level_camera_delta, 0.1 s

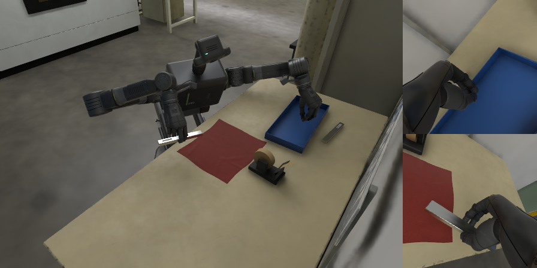R -80 700 811, 0 100 0, 36 0 -93, 16, tips 16 29 124, 25 60 126, 6 60 125, -10 43 56, -22 42 51. L 455 711 955, 0 100 0, -56 0 83, 0, tips 15 -40 125, 24 -50 125, 6 -51 125, -10 -40 66, -21 -39 59. Base. Camera 1592, 0 64 76, 100 0 0

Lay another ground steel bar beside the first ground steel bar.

R501499500500500500485t504529489i496485494m499487493r500500500l501500500 L501500500500500500500t503477489i497511495m499512493r500500497l500500497 B500500500
